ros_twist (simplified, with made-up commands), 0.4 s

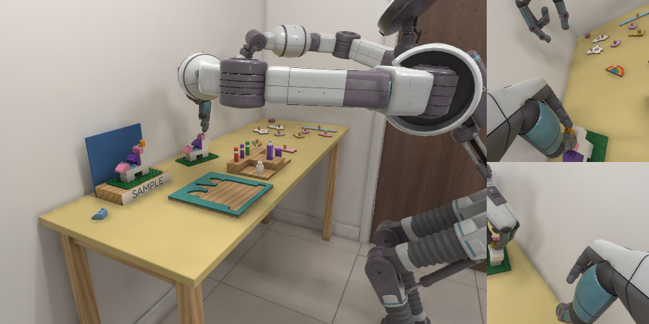R 907 -129 254, 0 0 -100, 91 41 0, 26, tips 22 26 153, 22 90 155, 9 54 93. L 885 114 138, 1 -1 -100, -47 88 -1, 3, tips 21 -40 153, 24 -71 155, 9 -56 78. Base. Camera 91 1189 461, 46 -82 -34, -87 -49 -1

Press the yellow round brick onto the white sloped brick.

right_twist: {linear: {x: 0.000, y: 0.000, z: 0.000}, angular: {x: 0.00, y: 0.00, z: 0.00}}
right_gripper: {position: 0.026}
right_thumb: {thumb_x: 0.000, thumb_y: 0.000, thumb_z: 0.000}
right_index: {index_x: 0.000, index_y: 0.000, index_z: 0.000}
right_middle: {middle_x: 0.000, middle_y: 0.000, middle_z: 0.000}
left_twist: {linear: {x: 0.007, y: -0.003, z: -0.020}, angular: {x: -0.02, y: -0.02, z: 0.04}}
left_gripper: {position: 0.000}
left_thumb: {thumb_x: 0.000, thumb_y: 0.000, thumb_z: 0.000}
left_index: {index_x: 0.000, index_y: 0.000, index_z: 0.000}
left_middle: {middle_x: 0.000, middle_y: 0.000, middle_z: 0.000}
cmd_vel: {linear: {x: 0.000, y: 0.000}, angular: {z: 0.000}}
